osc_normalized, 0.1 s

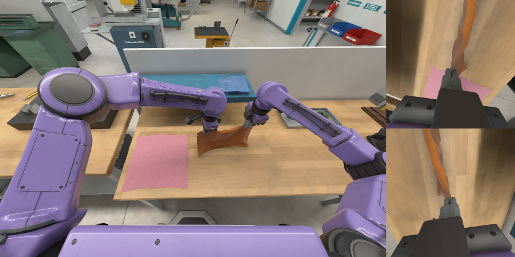R 523 -261 154, 14 3 -99, 97 17 15, 2. L 487 -60 155, 14 3 -99, -97 -17 -15, 2. Base. Head 0 52. Camera 125 0 636, 62 0 -79, 0 -100 0

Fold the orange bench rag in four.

[0.080, 0.041, 0.015, 0.003, -0.040, 0.047, 0.91, 0.046, 0.031, 0.019, 0.004, -0.040, 0.049, 0.90, 0.000, 0.000, 0.000, 0.000, 0.000]
